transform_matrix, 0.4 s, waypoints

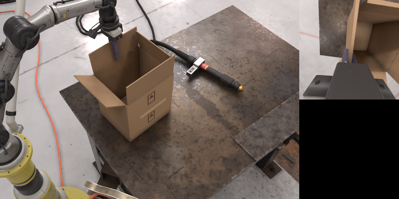R 333 387 277, 6 -4 -100, 78 -62 7, 4. Camera 607 -446 1127, -10 60 -79, 99 16 -1
matrix: 0.622 0.781 0.060 0.333 0.783 -0.620 -0.044 0.387 0.003 0.075 -0.997 0.277; gripper: 0.004

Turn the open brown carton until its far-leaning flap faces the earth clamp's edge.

matrix: 0.702 0.710 0.052 0.326 0.712 -0.700 -0.048 0.400 0.003 0.071 -0.998 0.277; gripper: 0.001
